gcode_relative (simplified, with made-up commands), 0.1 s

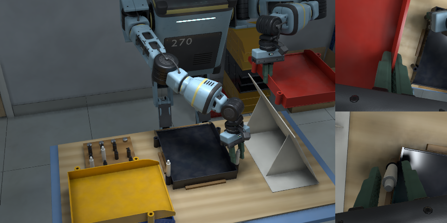R 630 33 86, 23 10 -97, 38 -93 0, 32. L 498 177 337, 26 0 -97, 0 -100 0, 3. Base. Camera 1759 -515 1240, -77 19 -60, 23 97 0

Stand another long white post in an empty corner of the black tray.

T1 G91 G1 X0.0 Y-0.7 Z4.9
T2 G91 G1 X0.0 Y0.0 Z0.0 A0.0 B0.0 C0.0 S0.3
